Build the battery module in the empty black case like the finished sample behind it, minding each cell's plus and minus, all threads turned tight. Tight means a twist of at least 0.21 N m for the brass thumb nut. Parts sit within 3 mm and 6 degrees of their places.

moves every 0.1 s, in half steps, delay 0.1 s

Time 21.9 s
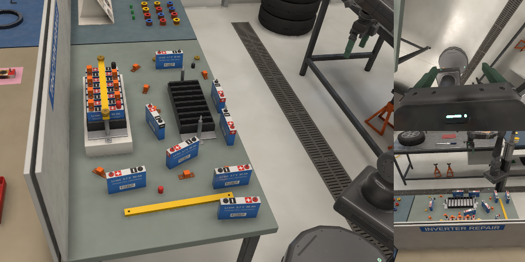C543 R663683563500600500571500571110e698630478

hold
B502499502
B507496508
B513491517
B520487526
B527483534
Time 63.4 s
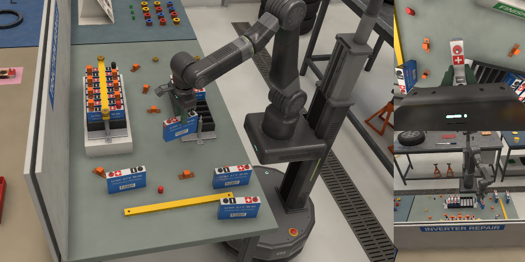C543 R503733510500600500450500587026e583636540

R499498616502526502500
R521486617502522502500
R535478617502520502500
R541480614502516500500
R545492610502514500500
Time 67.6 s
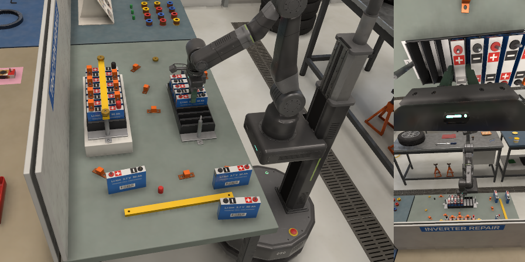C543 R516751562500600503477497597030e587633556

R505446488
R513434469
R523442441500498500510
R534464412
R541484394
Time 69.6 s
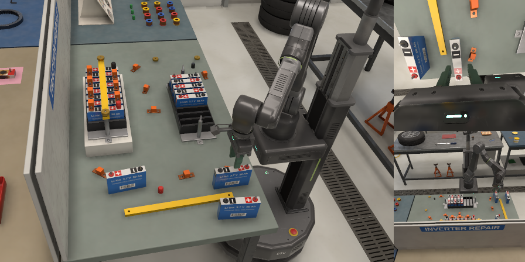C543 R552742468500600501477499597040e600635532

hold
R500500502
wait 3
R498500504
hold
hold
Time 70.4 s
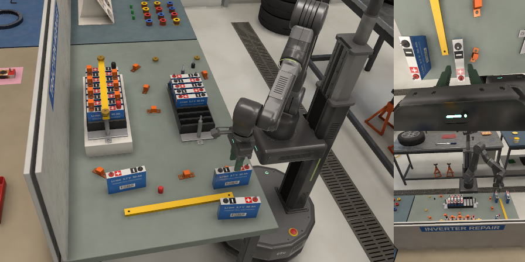C543 R553743467500600501477499597040e599635530

R500498502
hold
R500502502
R500518504498500500500
R500534504
R500540502
R502536502
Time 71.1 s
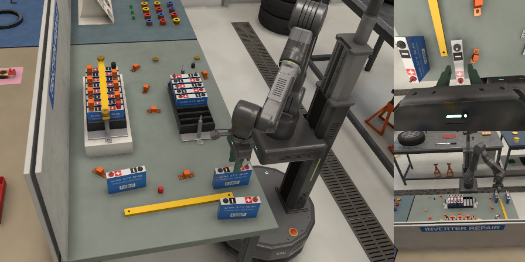C543 R552747468500600500477500597040e598636528

R502522502
hold
hold
R500498502500500500460
hold
hold
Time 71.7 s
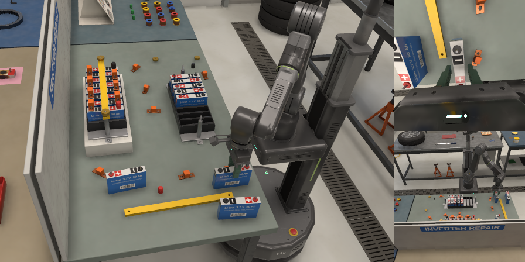C543 R553752467500600500477500597040e597637526

hold
hold
hold
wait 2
R500472504
R498444510
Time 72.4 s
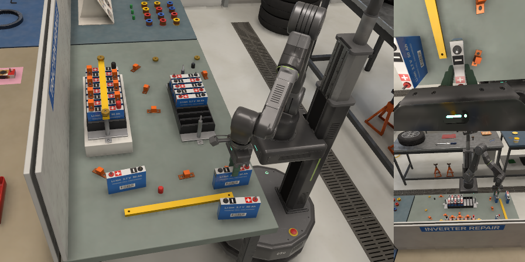C543 R553752468500600500477500597026e597637526

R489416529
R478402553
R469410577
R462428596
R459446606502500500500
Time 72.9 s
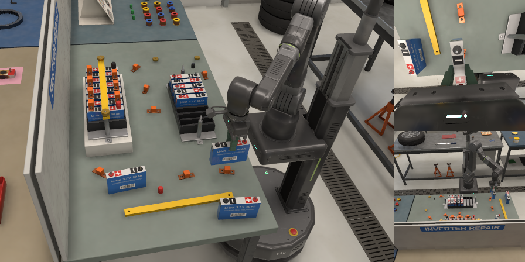C543 R547731481500600500477500597026e602632541

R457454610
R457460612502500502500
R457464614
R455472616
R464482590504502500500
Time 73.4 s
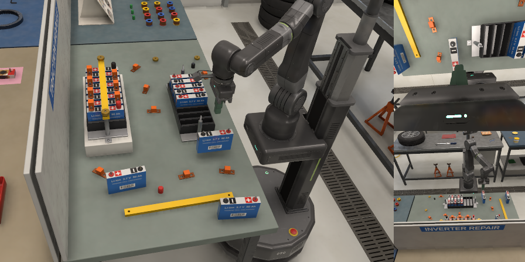C543 R535719510500600500477500597000e609630556

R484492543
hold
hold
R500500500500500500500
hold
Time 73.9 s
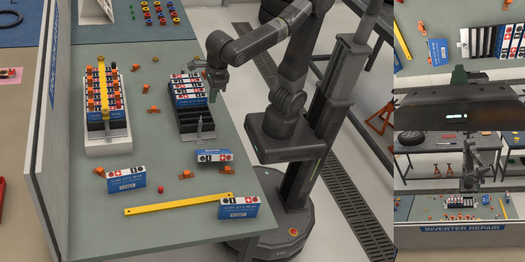C543 R532718519500600502478498597000e610630558

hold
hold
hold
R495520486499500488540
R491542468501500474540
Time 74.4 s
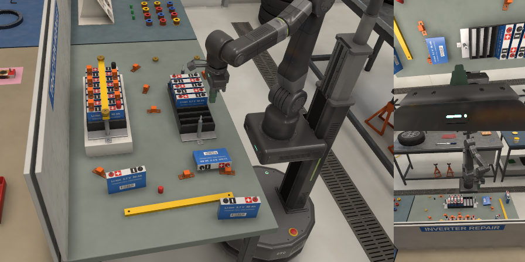C543 R532718518501600501478499597000e610630558

R484564451502498460540
R481576441502498450540
R477582437502498444540
R477582435502498444540
R481582437502498446540
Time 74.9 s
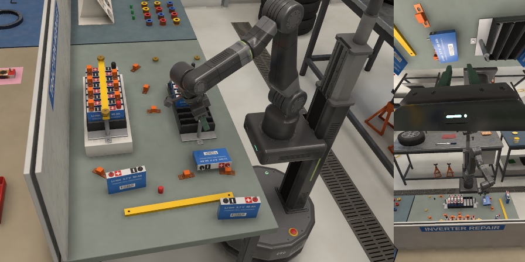C543 R527737503543590504477506597047e580638537

R485576443502500450540
R498562460500500464524
R509544478499500480500
R512522491498500492500
hold
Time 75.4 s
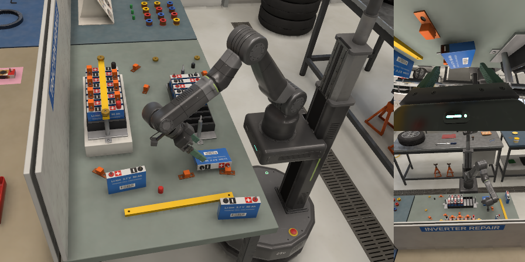C543 R525754492571570506480512597099e554657519

R500498502500500500500
hold
hold
R514510503
R524520505
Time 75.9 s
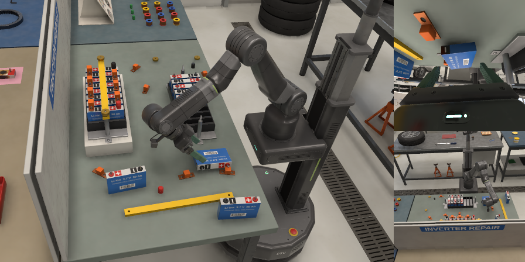C543 R525755492571570506480513597099e553658518

R530524505
R530526505
R530526505500498500500
R528526505
R526524503
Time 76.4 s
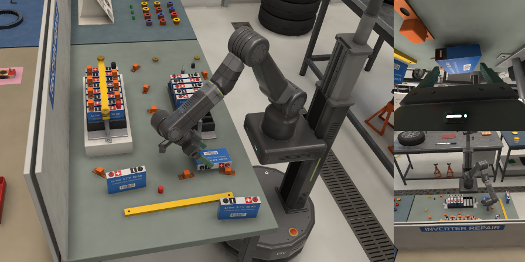C543 R533762492571570506479513597099e555658517

R524522503
R516512503
hold
hold
R500498502500500500460
R500498502500500500460
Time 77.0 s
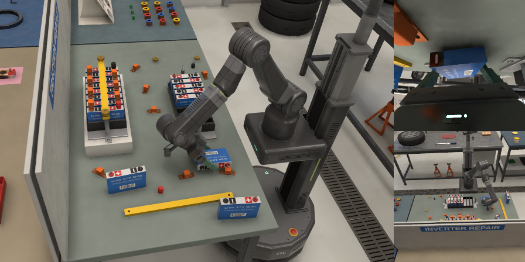C543 R537766493571570506479513597099e555658516

R502500502500500500460
R502500502500500502460
R502500502500500502490
R502500502500500500490
R502500502500500500490
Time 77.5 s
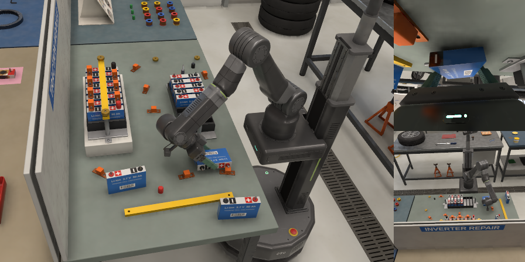C543 R537766493571570506479513597085e555658516

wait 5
R502474502
R502450502506504504500
R496432506529516519500
R491428512552528534500
R489444515562538543500
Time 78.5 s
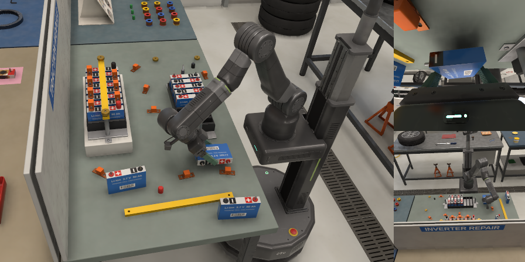C543 R537758493567574509484502599085e561653519

R489466515562542549500
R487482513560544553500
R487486513557546560500
R487492515551546564500
R487492515547546566500
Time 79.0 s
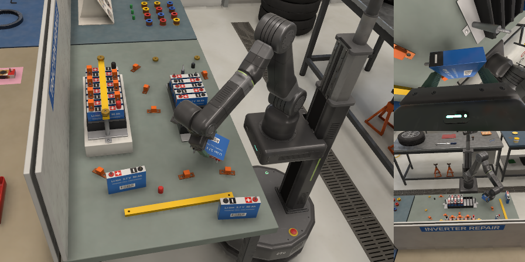C543 R533749497535587536534453581085e575646519

R487494515541548568500
R487498513537546572500
R487500513533544575500
R489502513527540573500
R492510510519528557500
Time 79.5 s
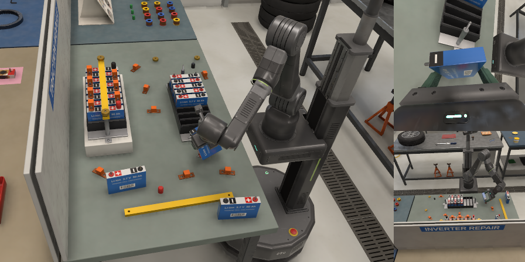C543 R529749500499580560589473536085e582645514

R496518508512518538500
R498518504507510518500
R500514502502502506500
R502510502
R502506502
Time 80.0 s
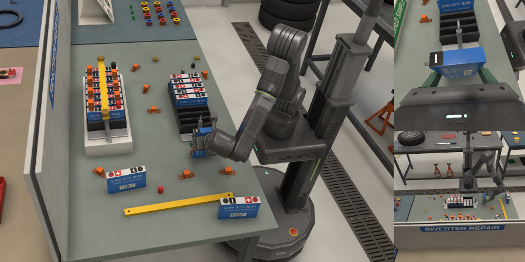C543 R527754501485571569598500520085e582648509

hold
hold
R502498502
hold
R502502502500500500514
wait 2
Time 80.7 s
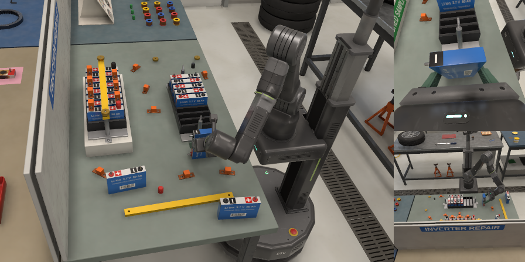C543 R527755501485571569598500521085e581649508

hold
hold
R500498504
R500494502
R503484488
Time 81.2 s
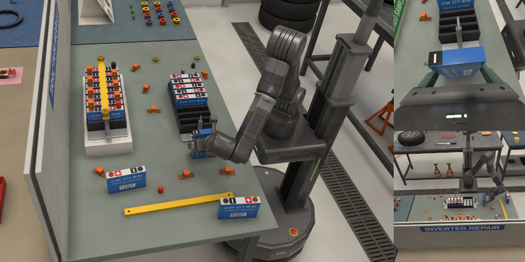C543 R527755501485571569598500521099e581649508

R507470474
R508464466
R508460466
R508460466
R508460466498498496500
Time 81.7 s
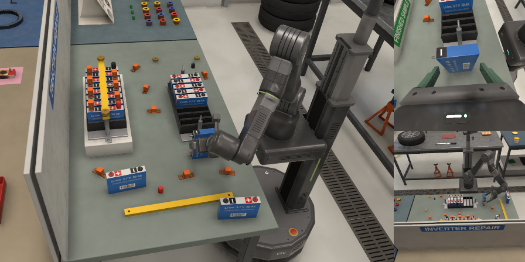C543 R529748494485571569598500521099e584648507

R499462472493488474500
R489462482486474451460
R480472497479464435460
R476484509473458429460
R475490515469456429500
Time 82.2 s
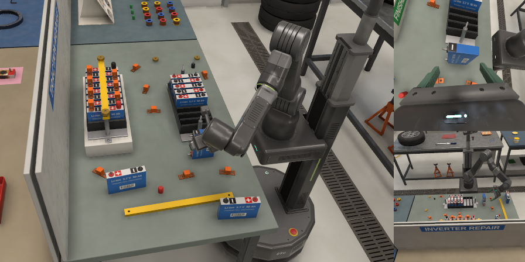C543 R527738488499580560588472539099e583647511

R475492519465454433460
R473494521461452436475
R473496523457452440500
R473496523451452442500
R475494523447452444500
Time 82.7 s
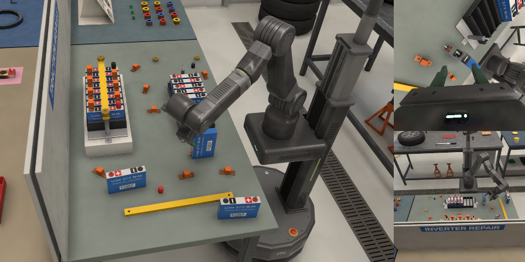C543 R520736492531587538535453581059e571648518

R477496525446454450500
R481500523446456456500
R491506520457468468500
R501510514471480479500
R506506508486490491500
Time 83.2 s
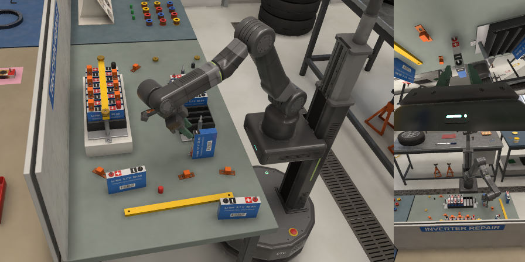C543 R514737498558580515484493598040e558652523

R504502504
R502500502500500500500
hold
hold
R504500498500494500500
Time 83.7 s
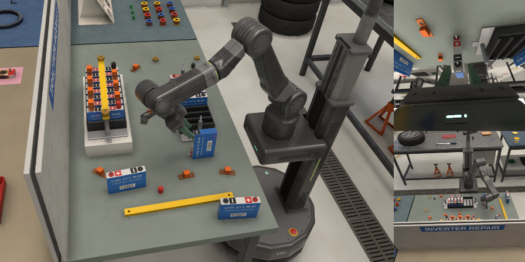C543 R514738498561578513480500598040e557653523

R510504494500490500500
R516516497500492500500
R522524503
R524528507500498500500
R526528509
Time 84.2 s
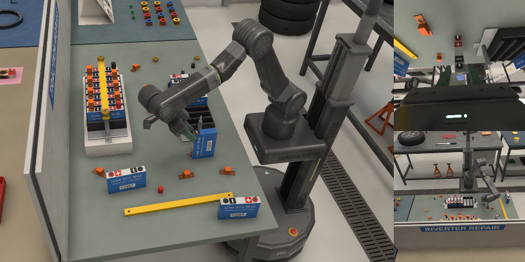C543 R517741498561578516475500597040e558653522

R526530509
R526530507
R526530507
R524530507
R524530507
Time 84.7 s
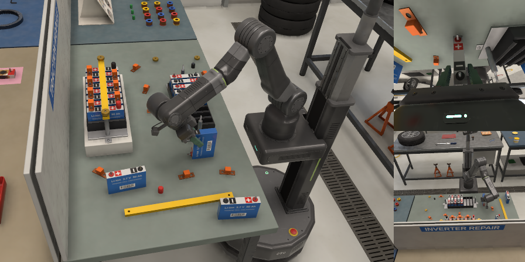C543 R524750499561578516474500597040e559652522

R522526507
R514514505
hold
hold
R500498502500500500460
hold
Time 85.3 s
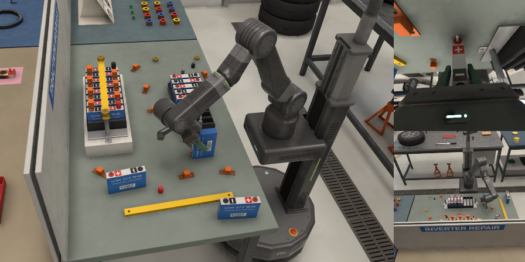C543 R528755500560578516474500597040e560652521

hold
hold
hold
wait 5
R504498502
hold
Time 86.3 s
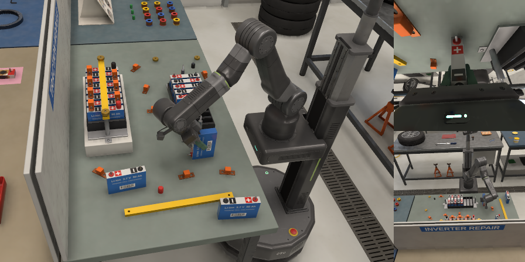C543 R528755501561578516474500597026e560652521

hold
hold
R502478498498500508500
R502460494497500520500
R500462494490502546500
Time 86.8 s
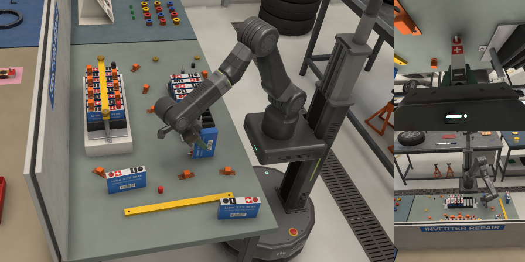C543 R528753500557581516474500597026e562651522

R494472498485502571500
R492480502482502583500
R490486504482502585500
R490494506483502577500
R492498506483502567500
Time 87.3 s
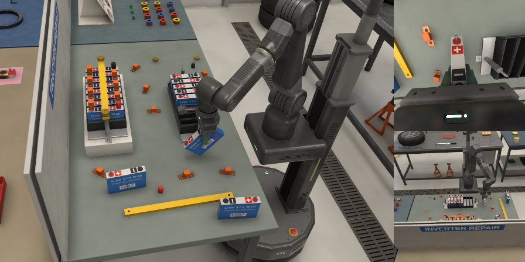C543 R526748500493600502477497597026e590635537

R496500504485500559500
R500500500490500540500
R502504500493500526500
R500506502495500522500
R500506504495500520500
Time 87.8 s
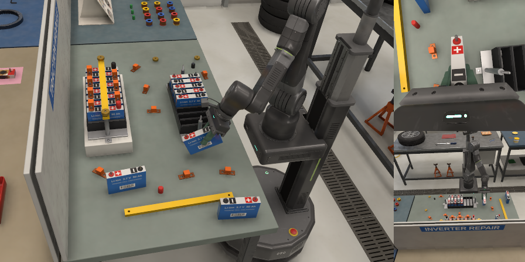C543 R525750500453588492479498598026e601632545

R502504502495500520500
R504506502495500520500
R504506502495500520500
R504508502495500518500
R504512504493500520500
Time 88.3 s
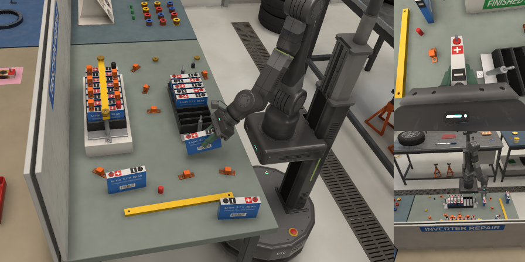C543 R526752501437577488480498598026e598632545

R504518504493500524500
R506522504493500526500
R506520500495498520500
R504516500496498508500
R502512500498500502500
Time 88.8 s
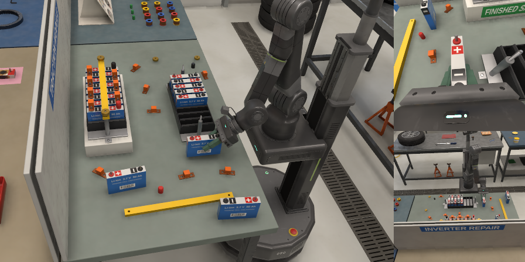C543 R527758501424563484479499598026e587635539

R500508502
R500504502
hold
hold
R502500500500500502514
hold
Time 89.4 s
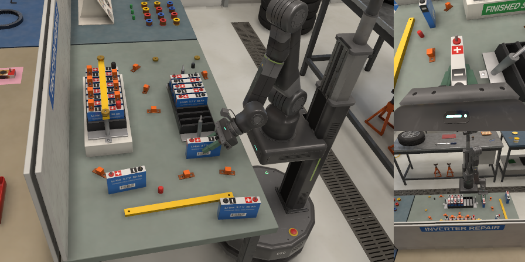C543 R527760501424563484480500598026e583637537

hold
hold
R504496502
R518484505
R534472508
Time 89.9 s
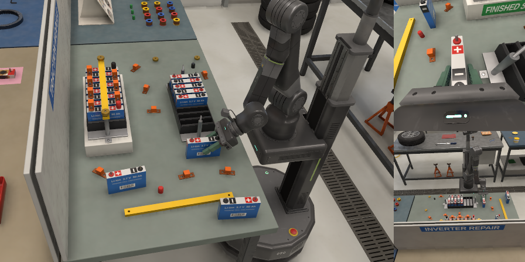C543 R527760501423562484480500598040e584637536

R542466510
R544464510
R546464510
R546462510
R544462502500500498500
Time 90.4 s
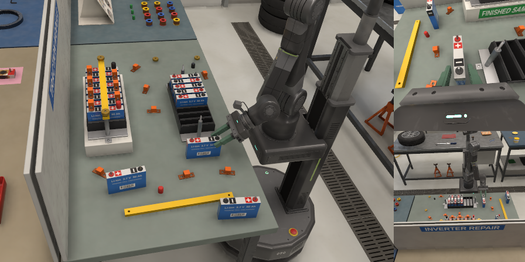C543 R538751503423562484480500598040e600632546

R544464492500500494500
R532474465501502484500
R521484437503504474500
R516492417505504470500
R514494403506504464500
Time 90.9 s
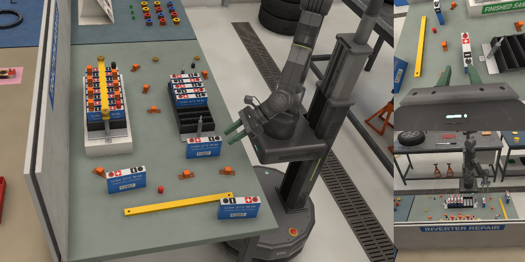C543 R548743496431571485481501598040e611630555

R513496391506504460500
R515496385506504458500
R515496383506504456500
R515494381506504456500
R515494381506504456500
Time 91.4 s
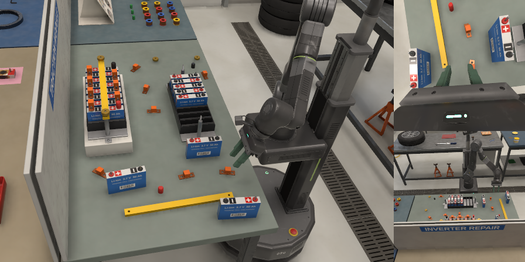C543 R552741467461592492485502599040e607633537

R515494383506504458500
R513496391506504460500
R508506420505502470500
R506516452501500482500
R503510480500500492500
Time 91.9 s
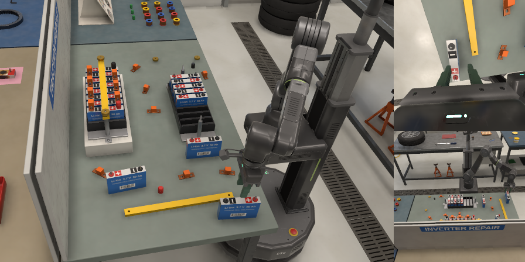C543 R556742437496600500488499599040e598643511

hold
hold
hold
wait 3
R498498502
hold
